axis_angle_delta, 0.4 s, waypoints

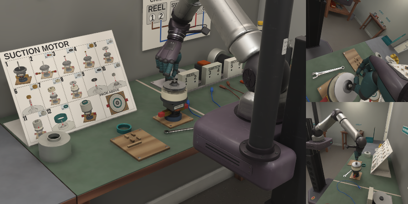R 558 -128 173, 0 0 -100, -43 90 -1, 2, tips 18 34 106, 18 57 108, 6 45 65, -10 41 58, -22 41 52. Base. Camera -594 898 808, 70 -57 -43, -63 -78 2

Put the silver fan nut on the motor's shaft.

position: 1.1 -2.4 -0.5; rotation: -0.84 -0.52 0.16 0.2; gripper: 0.0; thumb: 0.0 0.4 -0.1; index: 0.0 -0.4 -0.2; middle: 0.0 -0.1 0.1; ring: 0.0 0.0 0.0; little: 0.0 0.0 0.0
base: 0.0 0.0 0.0
